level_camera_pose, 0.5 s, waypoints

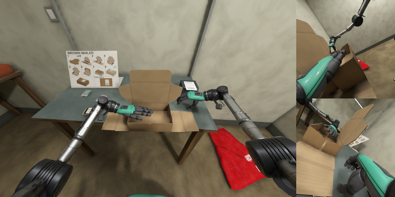R 233 469 465, -38 91 13, -87 -41 29, 59, tips 16 10 124, 21 84 125, 4 85 125, -13 85 122, -28 87 109. L -69 491 351, 45 88 -15, -89 45 -6, 30, tips 56 -104 74, 26 -144 97, 4 -153 101, -18 -145 97, -40 -121 88. Base. Camera 1299, 0 66 75, 100 1 0
R558617366462591513413459529059t500500500i500500500m500500500r500500500l500500500 L483623338545588485411545494030t500500500i500500500m500500500r500500500l500500500 B500500500

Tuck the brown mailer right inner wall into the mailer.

R559619360462592514414460532060t500498501i500501500l500501500 L483625337546587482411546492030t501501500i501500499r500501501l500498497 B501500500
